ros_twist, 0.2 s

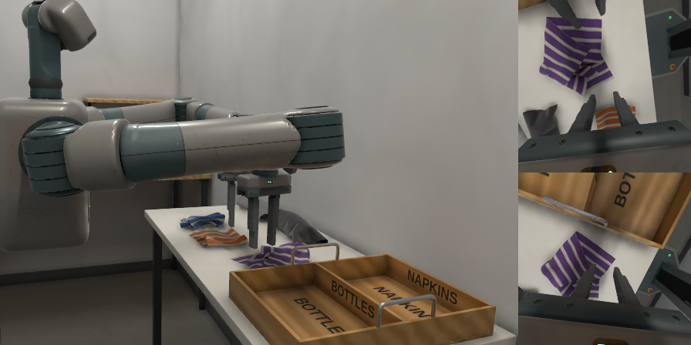R 528 -74 90, 0 0 -100, -98 -20 0, 42. L 538 98 95, 0 1 -100, -100 10 0, 42. Base. Camera 49 -1138 445, 39 91 -16, 92 -39 4

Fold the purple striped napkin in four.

right_twist: {linear: {x: -0.028, y: -0.008, z: -0.033}, angular: {x: 0.00, y: 0.00, z: -0.23}}
right_gripper: {position: 0.042}
left_twist: {linear: {x: -0.014, y: -0.038, z: -0.033}, angular: {x: 0.00, y: 0.01, z: -0.03}}
left_gripper: {position: 0.042}
cmd_vel: {linear: {x: 0.000, y: 0.000}, angular: {z: 0.00}}
